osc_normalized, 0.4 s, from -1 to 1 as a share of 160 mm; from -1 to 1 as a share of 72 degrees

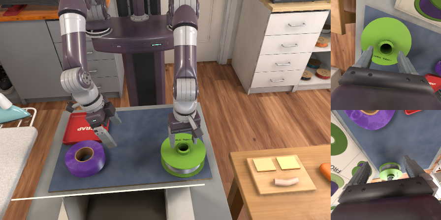R 581 -99 155, 3 31 -95, -100 9 0, 94. L 602 132 107, 0 0 -100, 12 -99 0, 68. Base. Camera 1146 38 755, -74 5 -67, 8 100 -2

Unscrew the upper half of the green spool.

[0.000, 0.000, 0.000, 0.000, 0.000, 0.000, -1.00, 0.008, 0.001, -0.164, 0.000, 0.000, 0.000, -0.45, 0.000, 0.000, 0.000]
